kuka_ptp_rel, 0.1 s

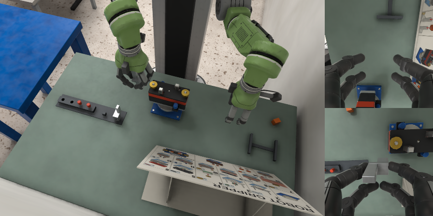R joints -27 -9 56 71 107 162 45, 446 -13 991, 1 0 -100, 1 100 0, 29, tips 19 -23 147, 18 23 147, -18 9 142, -18 -8 143. L joints 20 -21 62 71 123 144 -77, 434 325 950, 0 0 -100, 100 0 0, 48, tips 18 32 147, 18 -32 147, -18 -32 147, -18 32 147. Torso joints 800. Base. Camera 834 206 1603, -46 -15 -88, -30 95 -1

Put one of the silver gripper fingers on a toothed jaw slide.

R: PTP_REL {A1 -2.57, A2 -0.10, A3 0.99, A4 -1.39, A5 1.57, A6 -1.78, A7 -6.42}
R: GRIP(13.6)
L: GRIP(48.1)
